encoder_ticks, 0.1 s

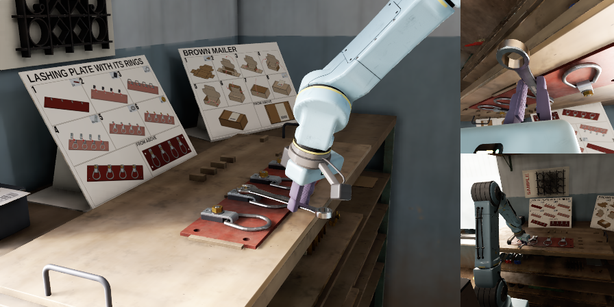R joints -6 17 -1 121 -27 34 36, 510 11 867, 26 -14 -95, 41 91 -2, 16. Torso joints 374. Base. Camera 256 816 1187, 41 -87 -26, -91 -42 -2
1976,2239,2034,3421,1741,2432,2453,16,374,0,0,2048

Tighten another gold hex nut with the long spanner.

1974,2243,2033,3415,1741,2433,2459,0,374,0,0,2048
